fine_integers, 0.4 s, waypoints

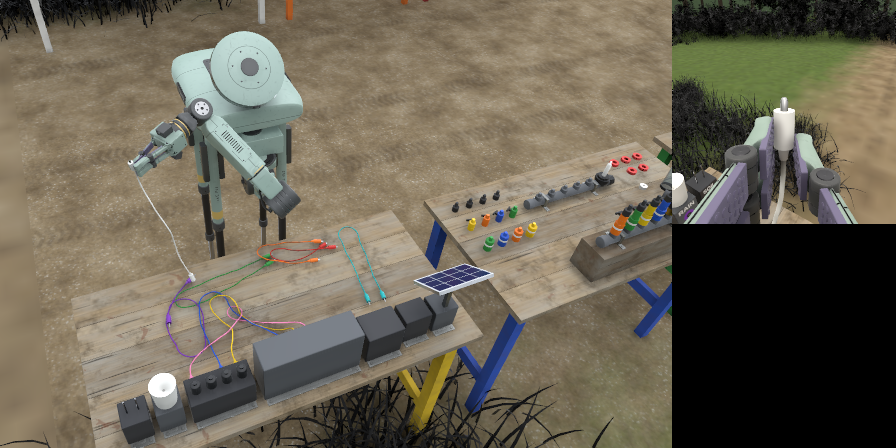R 474 -423 1384, 50 -84 -20, -86 -51 0, 14. Base. Camera 1762 -496 2399, -62 34 -71, 42 91 7
47360,-42310,138363,17780,-10131,14447,1360,0,0,0

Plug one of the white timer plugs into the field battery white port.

47352,-42310,138371,17777,-10130,14448,0,-2,-11,0
